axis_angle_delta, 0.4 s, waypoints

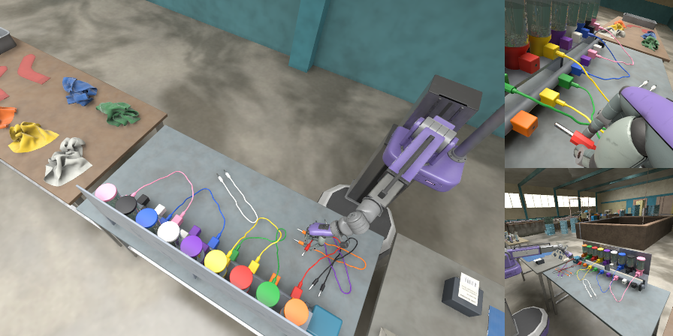R 741 -239 194, 42 3 -91, 7 -100 0, 0, tips 16 38 121, 16 63 122, 7 32 70, -8 29 63, -17 31 56. Base. Camera 1219 -289 1309, -50 -26 -83, -54 84 6

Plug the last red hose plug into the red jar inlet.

position: 0.0 -0.1 0.0; rotation: 0.65 0.70 0.30 0.1; thumb: 0.0 1.2 -0.4; index: 0.2 -1.4 -0.4; middle: 0.0 0.0 0.0; ring: -0.1 0.0 -0.1; little: 0.0 0.0 0.0
base: 0.5 -10.7 0.0
